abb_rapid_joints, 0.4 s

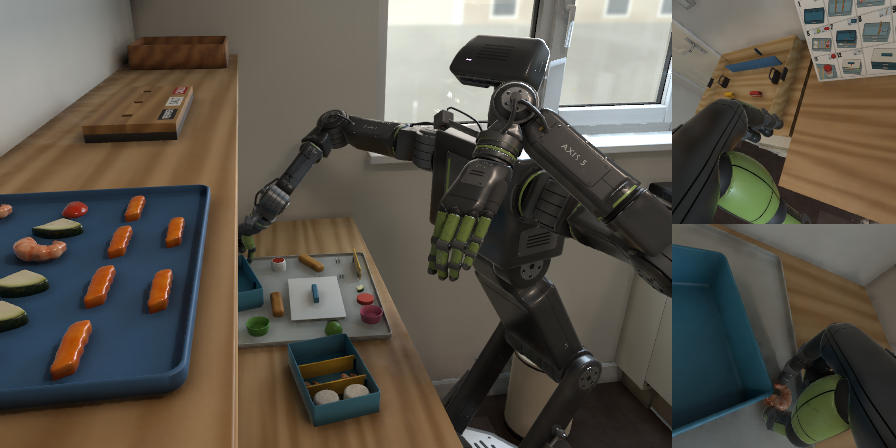R joints 95 67 -123 99 45 -62 101, 494 -453 19, 0 0 -100, 66 -75 0, 12, tips 15 28 124, 15 66 125, 6 44 71, -10 41 63, -21 40 57. L joints 111 70 -64 122 83 -115 68, 376 333 375, -1 1 -100, -90 -43 0, 96, tips 15 12 123, 21 -106 124, 4 -106 125, -13 -107 122, -28 -104 102. Torso joints 452. Base. Camera 848 926 740, -39 -83 -40, -91 42 0
T_ROB_R: MoveAbsJ [95.4,66.8,-122.9,98.7,45.5,-62.4,101.0], vmax, fine, tool0;
T_ROB_R: g_MoveTo 11.9;
T_ROB_R: Set_thumb [15.3,27.9,124.1];
T_ROB_R: Set_index [15.2,66.0,125.5];
T_ROB_R: Set_middle [6.4,43.5,70.7];
T_ROB_R: Set_ring [-9.9,40.9,62.9];
T_ROB_R: Set_little [-21.4,39.6,56.9];
T_ROB_L: MoveAbsJ [111.3,69.9,-64.4,121.8,83.1,-115.5,68.3], vmax, fine, tool0;
T_ROB_L: g_MoveTo 96.0;
T_ROB_L: Set_thumb [15.0,12.0,123.1];
T_ROB_L: Set_index [21.1,-105.7,124.2];
T_ROB_L: Set_middle [4.0,-106.2,125.3];
T_ROB_L: Set_ring [-12.6,-106.9,121.5];
T_ROB_L: Set_little [-28.1,-104.4,102.2];
Set_torso [451.7];
Set_base [0.0,0.0,0.0];

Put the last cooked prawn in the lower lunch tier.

T_ROB_R: MoveAbsJ [95.8,72.7,-123.6,104.8,41.0,-54.7,90.3], vmax, fine, tool0;
T_ROB_R: g_MoveTo 0.0;
T_ROB_R: Set_thumb [15.3,31.8,123.8];
T_ROB_R: Set_index [15.4,62.8,124.8];
T_ROB_R: Set_middle [6.2,43.4,71.2];
T_ROB_R: Set_ring [-10.0,41.1,62.9];
T_ROB_R: Set_little [-21.2,39.6,56.7];
T_ROB_L: MoveAbsJ [111.3,69.8,-64.4,121.7,83.0,-115.4,68.3], vmax, fine, tool0;
